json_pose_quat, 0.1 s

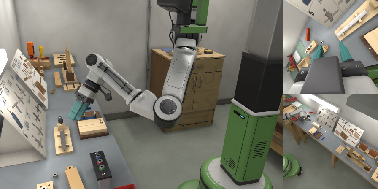R 798 35 158, 53 26 -81, -33 -81 -48, 54. Base. Camera 785 942 622, -26 -89 -38, -96 26 4
{"arm": {"position": [0.798, 0.035, 0.158], "rotation": [0.199, -0.921, 0.232, -0.239], "gripper": 0.054}, "base": [0.000, 0.000, 0.000]}

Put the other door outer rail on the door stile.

{"arm": {"rotation": [0.200, -0.921, 0.232, -0.239]}, "base": [-0.010, 0.023, 0.030]}
